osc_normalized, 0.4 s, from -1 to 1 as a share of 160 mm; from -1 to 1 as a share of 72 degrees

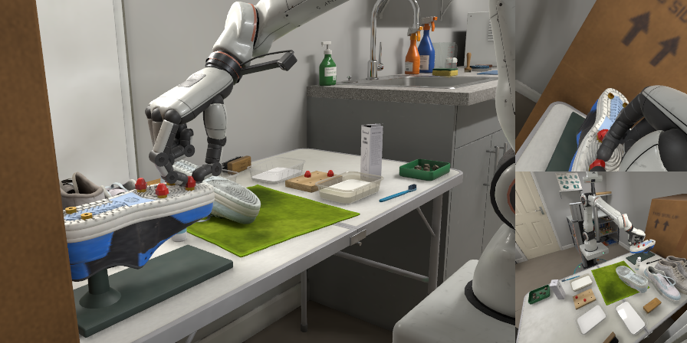R 501 273 857, 0 12 -99, 9 99 12, 2, tips 26 50 155, 26 81 158, 9 64 89, -15 60 80, -31 60 72. Base. Camera -112 767 1072, 66 -71 -24, -74 -67 -3

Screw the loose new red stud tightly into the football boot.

[0.003, -0.013, 0.001, -0.006, -0.001, -0.398, 1.00, 0.000, 0.000, 0.000, 0.000, 0.000, 0.000, 0.000, 0.000, 0.000, 0.000, 0.000, 0.000, 0.000, 0.000, 0.000, 0.000, 0.000, 0.000]
